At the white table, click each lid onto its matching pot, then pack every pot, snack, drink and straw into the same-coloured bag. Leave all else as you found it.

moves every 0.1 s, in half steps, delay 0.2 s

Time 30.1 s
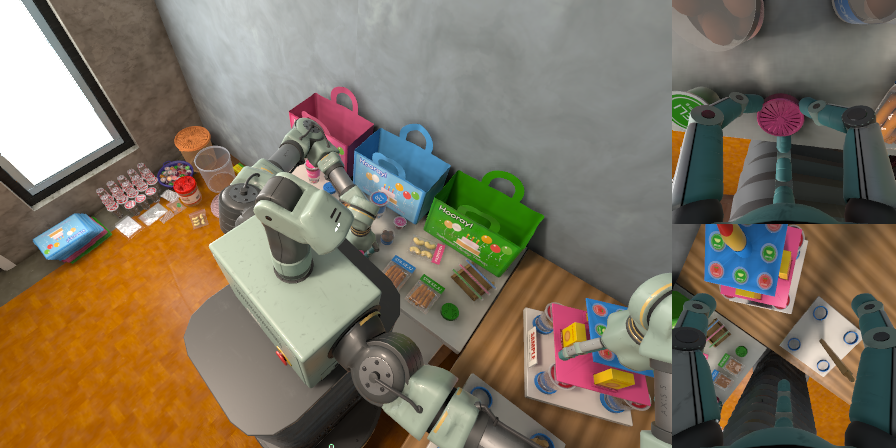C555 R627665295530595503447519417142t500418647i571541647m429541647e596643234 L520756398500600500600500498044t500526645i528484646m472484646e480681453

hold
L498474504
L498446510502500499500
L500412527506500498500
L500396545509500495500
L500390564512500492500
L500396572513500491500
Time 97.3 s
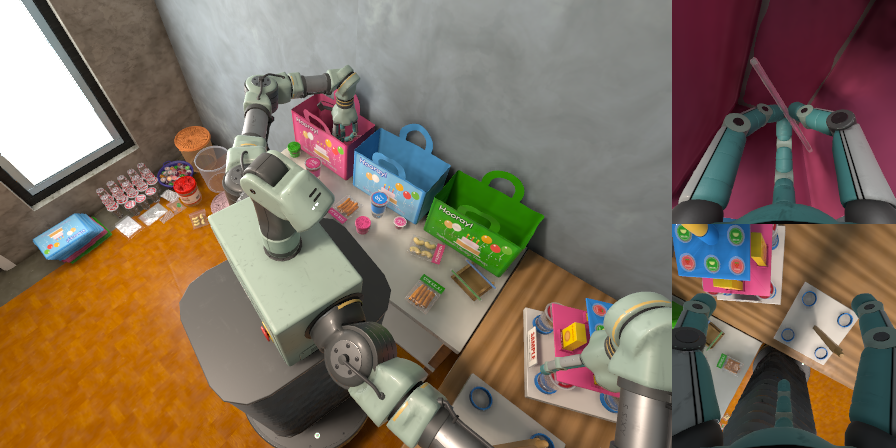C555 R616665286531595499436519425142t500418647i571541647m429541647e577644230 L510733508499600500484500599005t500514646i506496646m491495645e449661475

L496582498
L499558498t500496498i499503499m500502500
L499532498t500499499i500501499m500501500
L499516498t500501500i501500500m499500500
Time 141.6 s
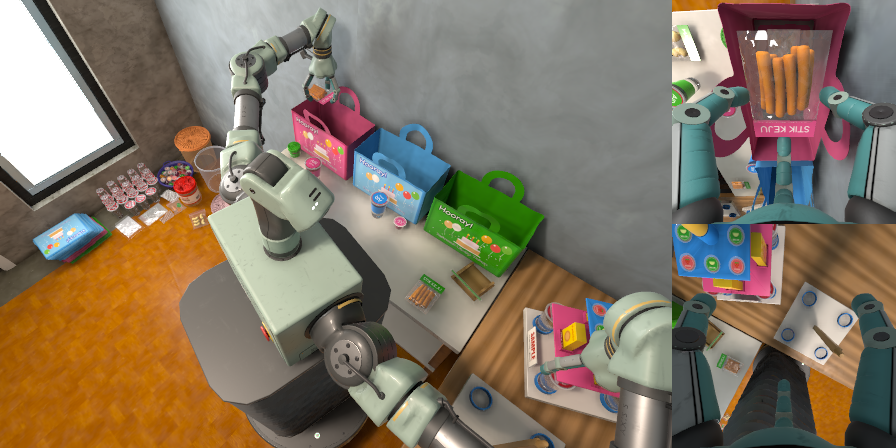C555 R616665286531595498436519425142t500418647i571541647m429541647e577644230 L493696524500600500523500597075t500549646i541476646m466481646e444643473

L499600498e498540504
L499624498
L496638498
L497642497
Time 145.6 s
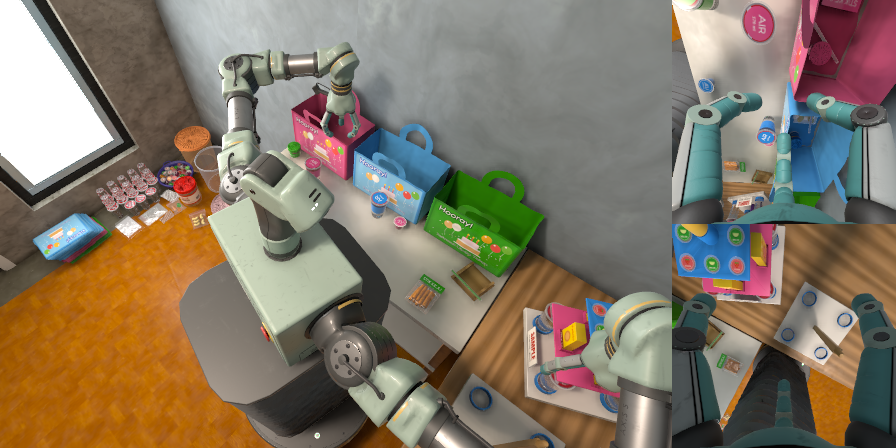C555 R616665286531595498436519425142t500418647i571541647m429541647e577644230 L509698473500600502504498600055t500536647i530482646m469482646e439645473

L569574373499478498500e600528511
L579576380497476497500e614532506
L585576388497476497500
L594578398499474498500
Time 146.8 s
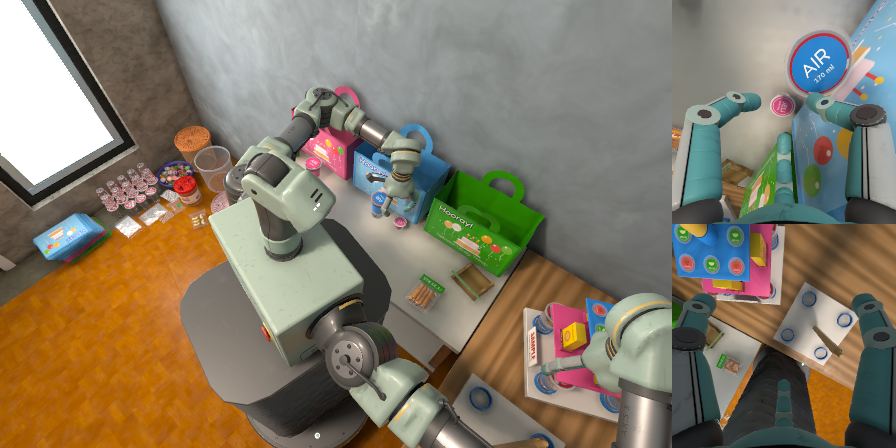C555 R617665286530595499436519425142t500418647i571541647m429541647e577644230 L552733429500600501471499596054t500534646i531482646m469482646e491664466

L508516501t500504501
Lt500502500
Lt500501500
hold
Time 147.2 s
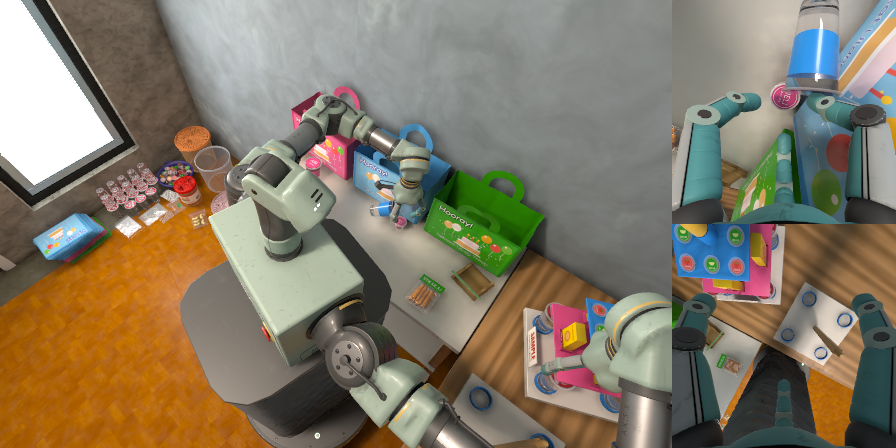C555 R617665286530595499436519425142t500418647i571541647m429541647e577644230 L557738428500600500468500595056t500536647i531482646m469482646e497668463

Lt500499500
hold
hold
L495498504
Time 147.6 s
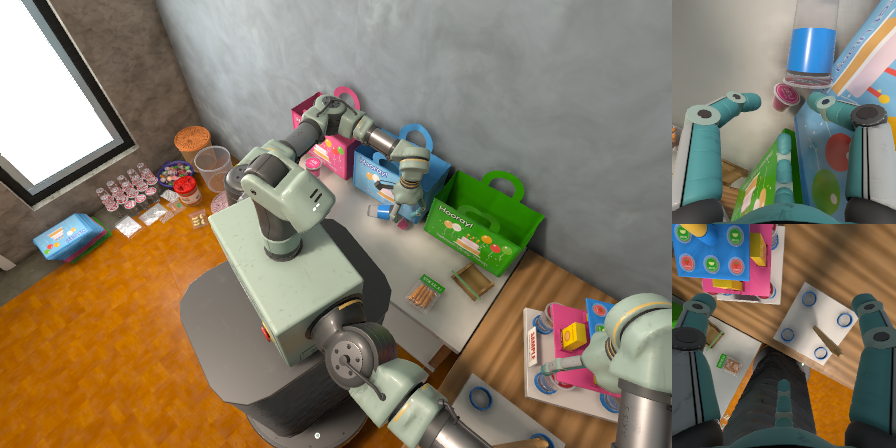C555 R616665286531595499436519425142t500418647i571541647m429541647e577644230 L557738428500600500468500595056t500536647i531482646m469482646e497668463

hold
hold
hold
L490498504506504492500t500503500i503499500m498498500
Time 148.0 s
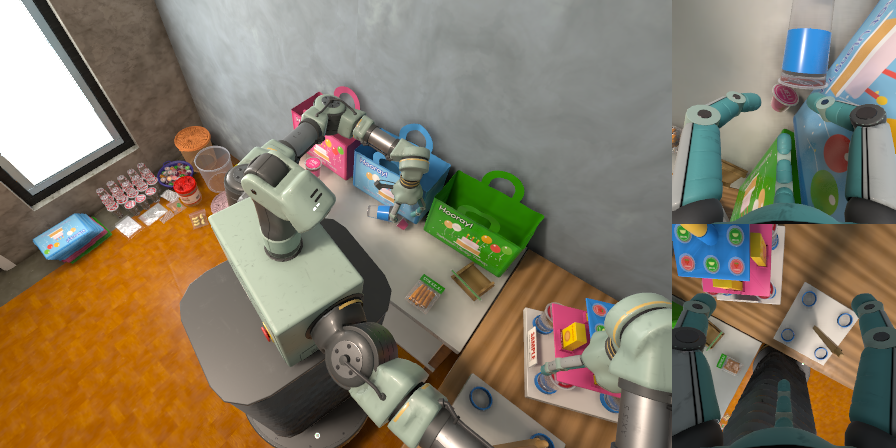C555 R616665286530595499436519425142t500418647i571541647m429541647e577644230 L557738428500600500468500595056t500536647i531482646m469482646e496668463

L480500507511506482500t500511500i510495500m490494500
L472502511514508474500
L468502512517508471500
L468504512517508471500
L471506512517508471500
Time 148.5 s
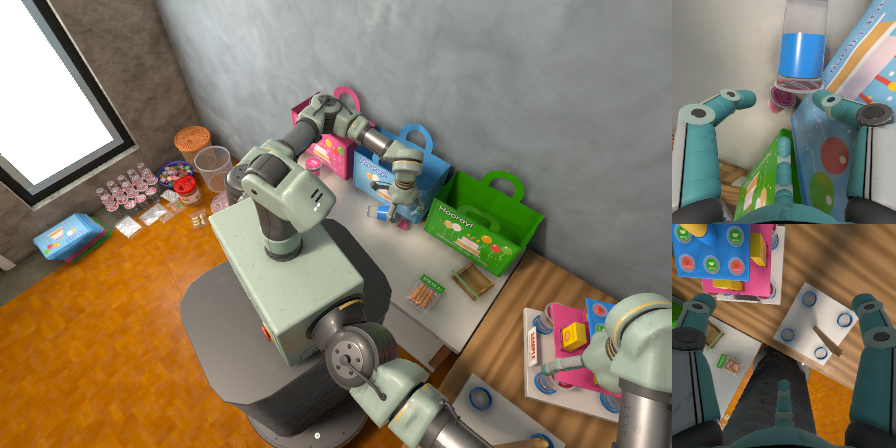C555 R617665286530595499436519425142t500418647i571541647m429541647e577644230 L555739429508600505470498596072t500544647i538478646m462478646e492669465

L474514512517508471500
L477520513519508473500e460516512
L486532515516508478500
L498542515510506484500
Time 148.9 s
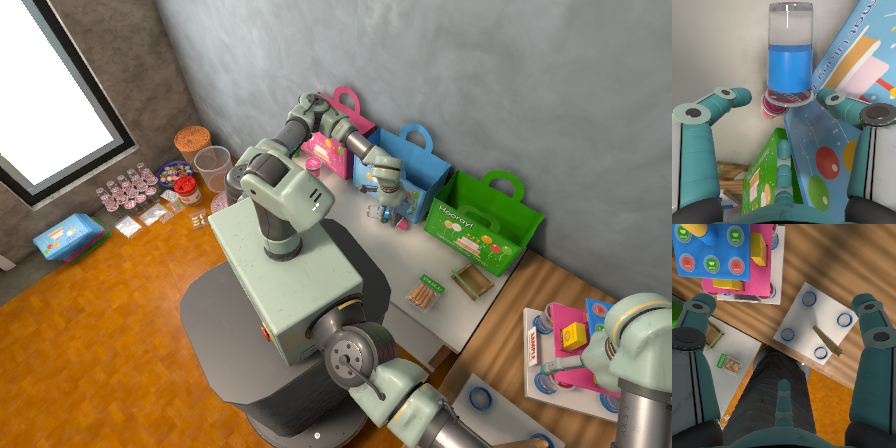C555 R616665286531595499436519425142t500418647i571541647m429541647e577644230 L551740432524596514474493596077t500547647i540477646m459476646e484671468

L505542512505504490500
L508534509
L504520505
L503508503t500496500i496502500m504502500
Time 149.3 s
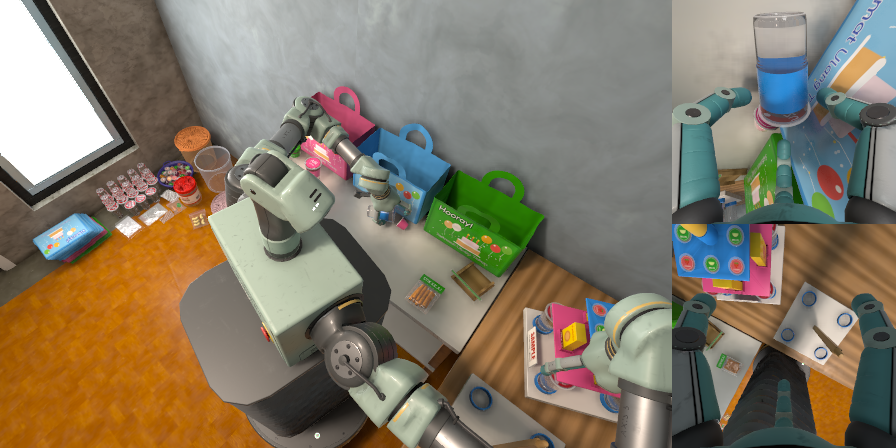C555 R616665286530595499436519425142t500418647i571541647m429541647e577644230 L550746434535592519477489597077t500547647i540477646m459476646e479675469

Lt500488500i490506500m510506500
L498500501t500488500i490506500m510506500
Lt500499500i499501500m501501500
Lt500498499i496502499m503502499
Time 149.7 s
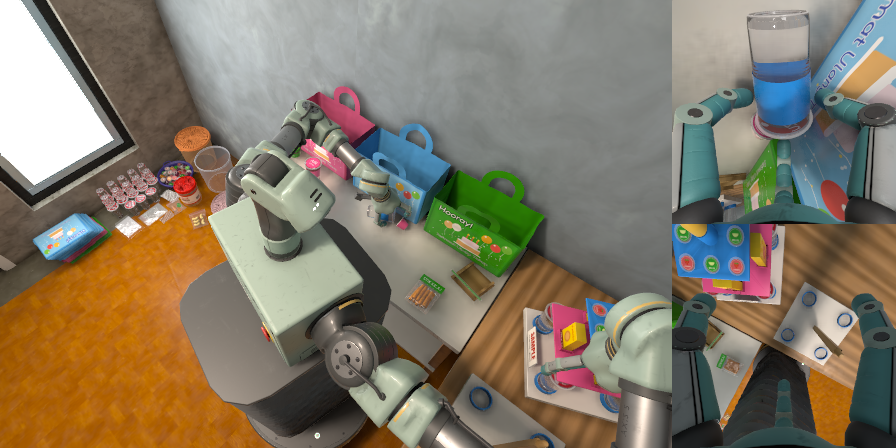C555 R617665286530595499436519425142t500418647i571541647m429541647e577644230 L551749435536591519477489597069t500542647i537479646m463478646e479677469

Li496503499
Lt500495499i494504499m505503499
Lt500495499
Li495504499m503502500
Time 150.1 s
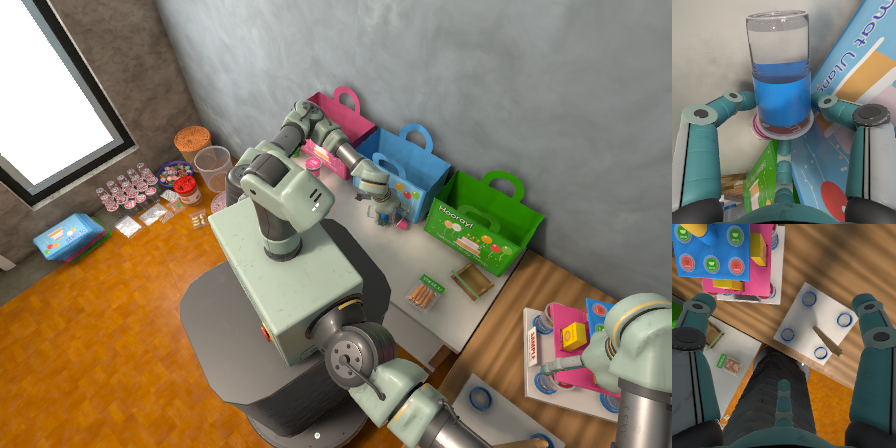C555 R616665286531595499436519425142t500418647i571541647m429541647e577644230 L551749435536591519477489597060t500538646i533480646m468482646e479677469

Lt500495499i495505499
hold
hold
L493484504497498508500
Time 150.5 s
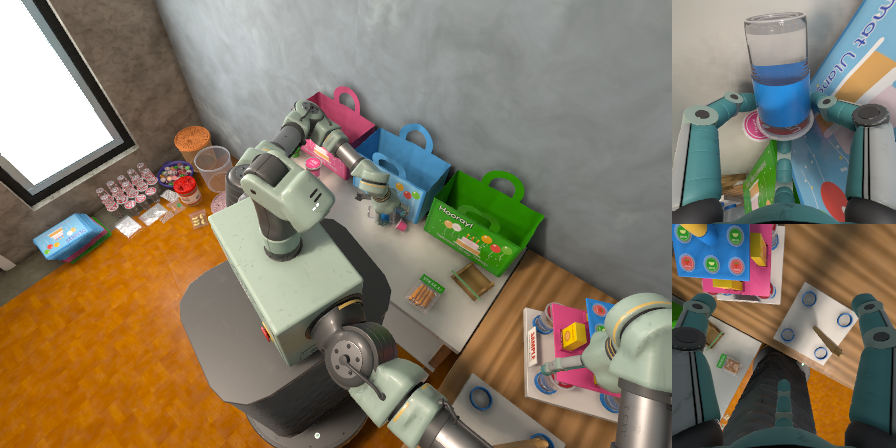C555 R616665286530595499436519425142t500418647i571541647m429541647e577644230 L551749435536591519477489597056t500537646i532480646m472484645e479677469

L484470506492496518500t500496499i497505499m499499500
L477460510487494525500
L468458512485494529500t500497499
L461460513483496526500i498505499
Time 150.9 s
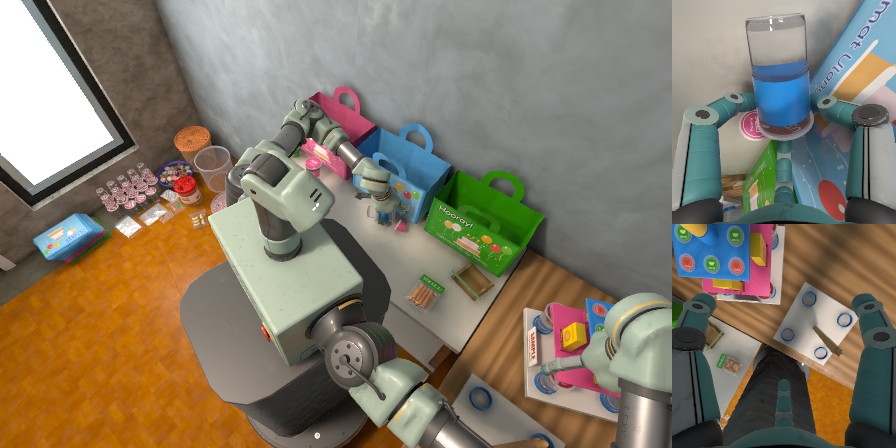C555 R616665286530595499436519425142t500418647i571541647m429541647e577644230 L550748435532593518476489597055t500537646i532480646m472484645e480676469

L457462514482498519500
L452468515480500504500t500497500m499500500
L451476517478500490500
L449482515477502480500
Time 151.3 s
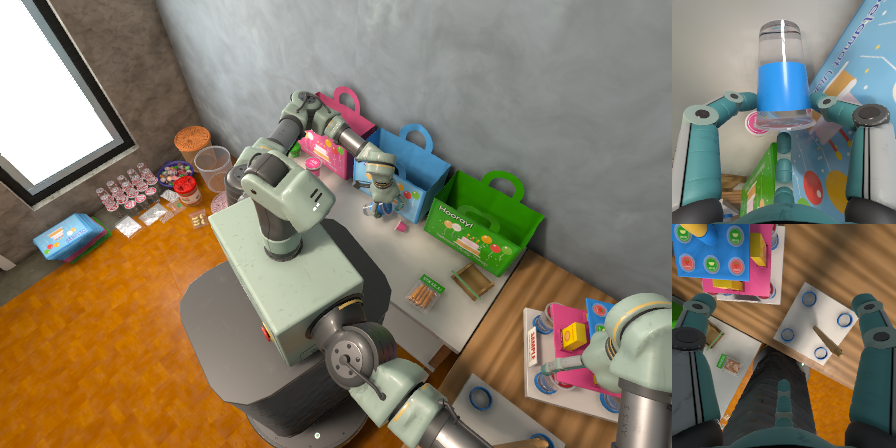C555 R617665286530595499436519425142t500418647i571541647m429541647e577644230 L545742437518598510475494597056t500537646i533480646m471483645e477670471

L449486515478502474500
L451490514479502473500e386506504
L452494513483500472500
L461496510489500475500m500499500
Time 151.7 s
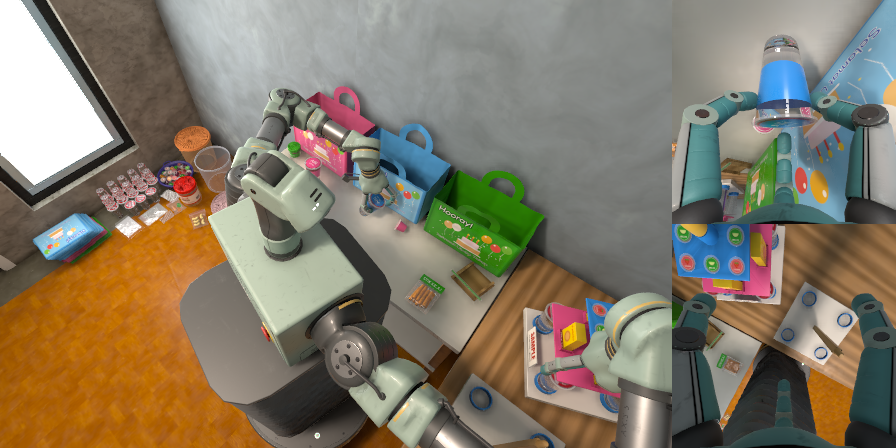C555 R616665286531595499436519425142t500418647i571541647m429541647e577644229 L537739440525597498476509597057t500538647i533481646m471483645e461670474

L467498508493500480500
L480498504
L489498502
hold
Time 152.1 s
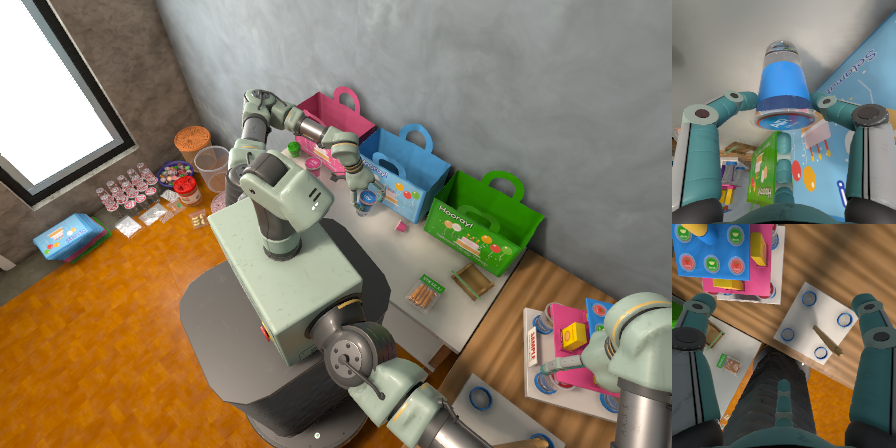C555 R616665286531595499436519425142t500418647i571541647m429541647e577644230 L531738441539592490478520596057t500538647i533481646m471483645e444671474

hold
hold
hold
hold
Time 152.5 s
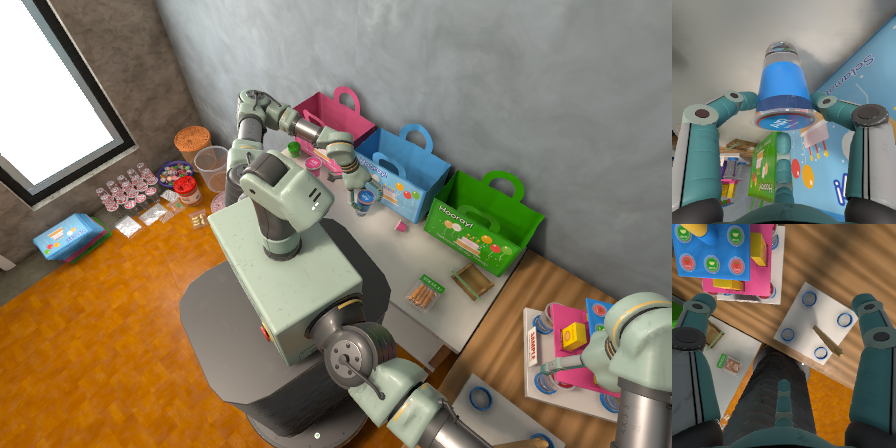C555 R616665286530595499436519425142t500418647i571541647m429541647e577644230 L530738442541591489479521595057t500538647i533481646m471483645e441671473

L483490505499500496500
L467484508499500493500
L451482514499500487500
L442484516499500487500
